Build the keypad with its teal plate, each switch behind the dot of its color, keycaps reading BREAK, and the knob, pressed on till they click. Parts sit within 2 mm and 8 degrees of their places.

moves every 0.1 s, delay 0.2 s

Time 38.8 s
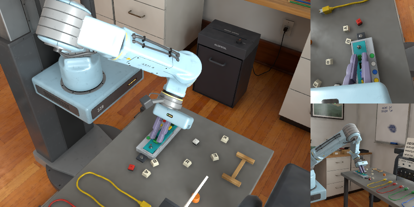C543 R496667392461574446419501558011e450586402

R500500500500500500510
R500500500500500500507
hold
hold
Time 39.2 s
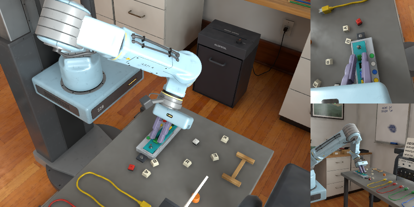C543 R496667392461575446419500558019e449586402

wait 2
R500496500
R498492500500499500503
R492488496500495500503
R485487489500491500503
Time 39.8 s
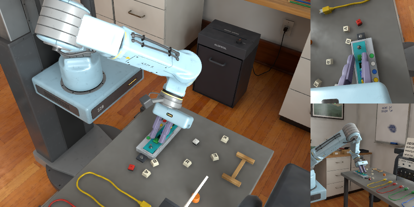C543 R496666392462575446419500558019e449585402

R478491483500486500503
R474496479500483500503e456493502
R474501478499484500503
R478504479499487500500
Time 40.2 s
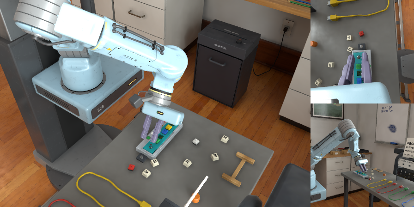C543 R489662386470575441410500544020e439580404

R487506485499491500500
R493505491
R498503495
hold
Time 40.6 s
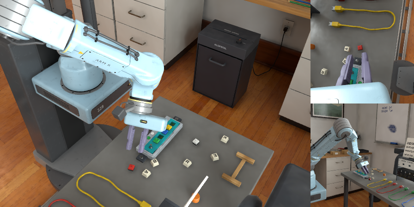C543 R481663379481574435404500529022e424580404

hold
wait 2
R498505495
R497511490
R497515487
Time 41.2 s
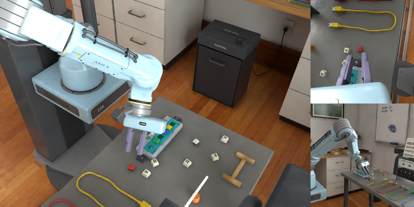C543 R481664378481574435404500529022e424580404

R498515488
R498511491
R499507495
hold
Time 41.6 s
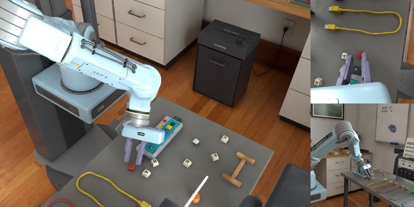C543 R480669373480574435404500529022e423584401

hold
R501500500500500500485
hold
hold
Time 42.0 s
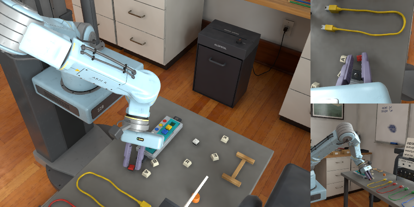C543 R479671372480574435404500529022e423586400

hold
hold
hold
hold
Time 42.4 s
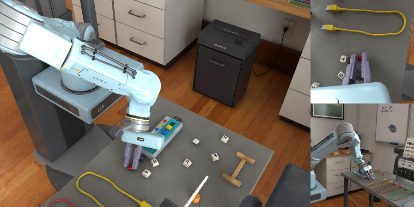C543 R480671372480574435404500529012e424586400

hold
R500496500
R500490501
R503480505500501500500e498489508
R508474511500503500500
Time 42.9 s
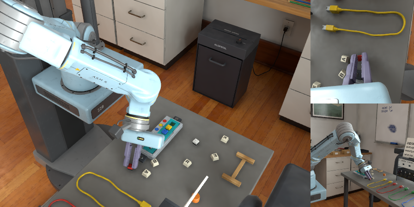C543 R480670372480574435404500529012e423585400

R519477523501507500500
R528485535501510500500
R533494542500511500500
R533498543500511500500e549503503
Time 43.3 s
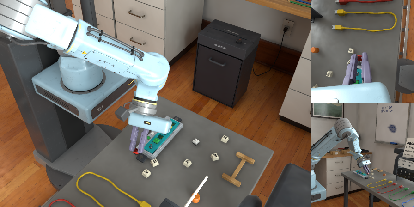C543 R484661377478574437406500534012e427580404

R534501543500511501500e551507503
R533502541500511501500e551509505
R528506536500510501500
R522511529500508500500
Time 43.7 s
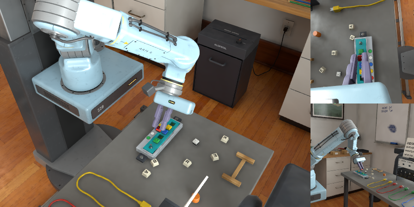C543 R500660398466574442414500551012e447580406

R513513516
R505511506500501500500
R500506500
R500502499
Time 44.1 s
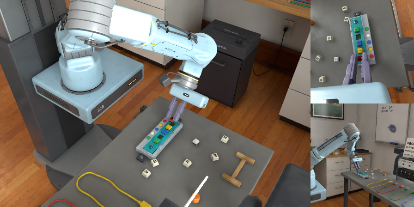C543 R508664408461574445419500558012e463584407

hold
hold
R500500500
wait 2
R500501500
R500502500
R500503500
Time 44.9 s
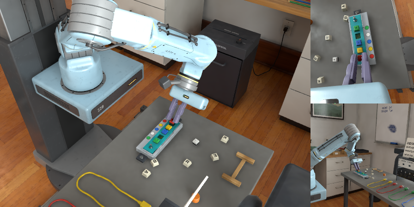C543 R508665408461574445419500558012e464586407

R500504500
R500505500
R500505500
R500504501
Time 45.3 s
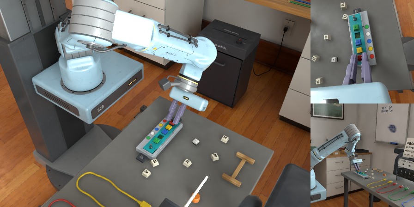C543 R508666408461574445419500558012e465586406

R500500500
hold
hold
hold
